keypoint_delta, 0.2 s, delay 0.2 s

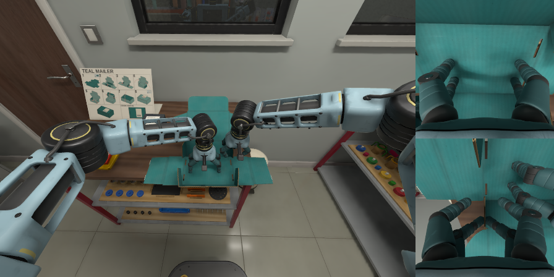R 105 475 388, 0 98 22, -100 0 0, 44, tips 19 -30 131, 19 30 131, -19 7 128, -19 -7 128. L -12 528 348, 0 100 0, -100 0 -1, 100, tips 18 58 131, 19 -58 131, -19 -58 131, -19 58 131. Base. Head 0 46. Camera 1293, 0 72 70, 100 0 0

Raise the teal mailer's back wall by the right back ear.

R500505490496505468505505468t500500500i500500500m500490495r500510495 L500511500504499500495499500t500497500i500500499m500500500r500498500 B500500500
